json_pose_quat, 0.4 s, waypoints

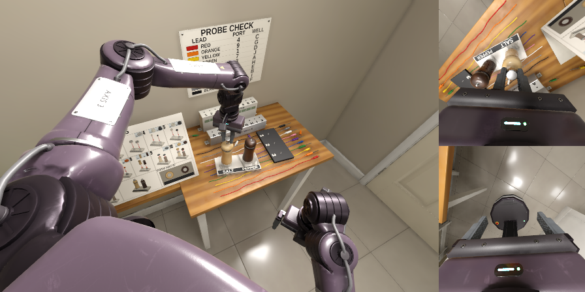R 371 -56 165, 0 0 -100, 0 -100 0, 110. L 576 302 190, 0 0 -100, -20 98 0, 23. Base. Head 33 49. Camera 121 44 755, 54 36 -76, 55 -84 0
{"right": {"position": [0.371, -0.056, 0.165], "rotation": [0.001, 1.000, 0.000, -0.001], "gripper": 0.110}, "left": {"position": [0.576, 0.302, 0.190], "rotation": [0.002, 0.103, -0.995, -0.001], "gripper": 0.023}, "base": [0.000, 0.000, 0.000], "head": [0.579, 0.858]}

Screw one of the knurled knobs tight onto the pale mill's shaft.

{"left": {"position": [0.575, 0.302, 0.184], "gripper": 0.015}}
